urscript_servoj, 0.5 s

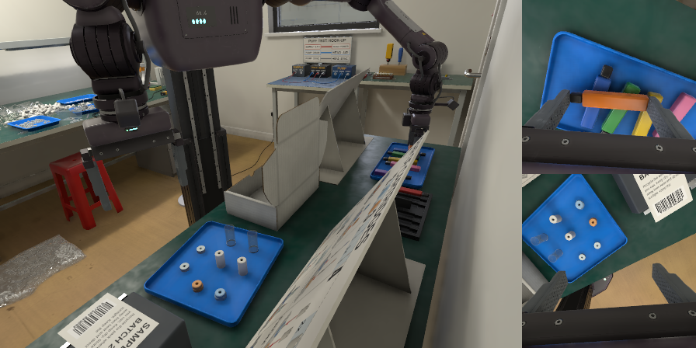R joints -43 131 25 130 -52 7 156, 360 -258 1004, 0 0 -100, 0 -100 0, 110. L joints 11 88 -51 83 -50 3 -55, 305 577 834, 0 0 -100, 64 -77 0, 99. Torso joints 823. Base. Camera 816 -311 1232, -77 45 -46, 53 84 -6
servoj([-0.7511, 2.2832, 0.4300, 2.2717, -0.9131, 0.1140, 2.7243]) # right
rq_move(0) # right
servoj([0.1973, 1.5384, -0.8939, 1.4467, -0.8730, 0.0451, -0.9686]) # left
rq_move(25) # left
set_torso([0.823])
set_base([0.000, 0.000, 0.0000])

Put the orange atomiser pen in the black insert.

servoj([-0.7509, 2.2825, 0.4293, 2.2708, -0.9129, 0.1144, 2.7229]) # right
servoj([0.2269, 1.5771, -0.8618, 1.5509, -0.9275, 0.0209, -1.0550]) # left
rq_move(46) # left
